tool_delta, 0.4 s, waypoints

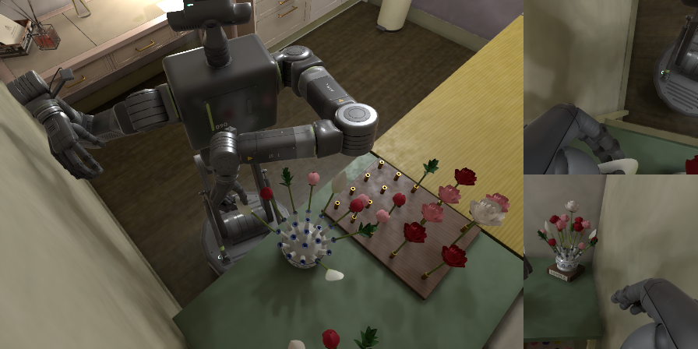R -442 673 513, 51 86 -8, 27 -25 -93, 96, tips 15 -12 123, 21 106 124, 4 106 125, -13 107 122, -28 104 102. L -87 820 452, 54 84 -12, 84 -54 3, 6, tips 14 -35 124, 23 -53 125, 6 -57 125, -10 -43 56, -22 -42 51. Base. Camera 1092, -3 83 55, 100 3 0

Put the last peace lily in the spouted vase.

R499499499500499500500 L500509501500500500494t501493498i499505498m501502499r500500500l500500501 B500500500
